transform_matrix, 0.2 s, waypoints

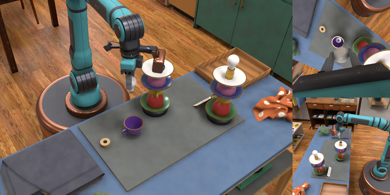R 676 -14 251, 3 -1 -100, -78 62 -3, 43. Camera 1503 -449 1022, -63 39 -67, 50 87 3
matrix: -0.622 -0.783 0.035 0.676 -0.783 0.622 -0.007 -0.014 -0.016 -0.031 -0.999 0.251; gripper: 0.043

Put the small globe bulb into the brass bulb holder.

matrix: -0.291 -0.956 0.046 0.662 -0.957 0.292 0.005 0.033 -0.018 -0.042 -0.999 0.298; gripper: 0.039
